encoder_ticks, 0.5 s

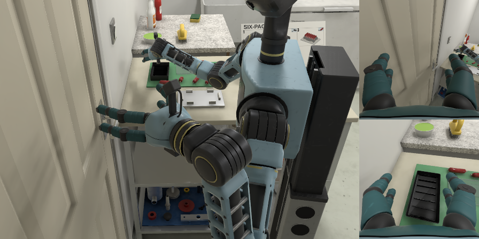R joints 26 35 10 73 -18 -69 143, 538 -677 118, 29 -79 -54, -94 -35 0, 105, tips 19 -61 131, 19 61 131, -19 61 131, -19 -61 131. L joints 6 45 69 134 -66 87 -99, 327 338 473, 78 -62 -7, -62 -78 -5, 112, tips 19 66 131, 19 -66 131, -19 -66 131, -19 66 131. Torso joints 736. Base. Camera 150 856 817, 14 -81 -57, -99 -17 -1
2347,2442,2164,2873,1843,1262,3674,105,19,-61,131,19,61,131,-19,61,131,-19,-61,131,2112,2555,2837,3567,1296,3035,926,112,19,66,131,19,-66,131,-19,-66,131,-19,66,131,736,0,0,2048

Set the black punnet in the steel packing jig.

2505,2438,2127,2621,1746,1282,3781,105,19,-61,131,19,61,131,-19,61,131,-19,-61,131,2113,2556,2837,3567,1297,3036,927,112,19,66,131,19,-66,131,-19,-66,131,-19,66,131,736,0,0,2048
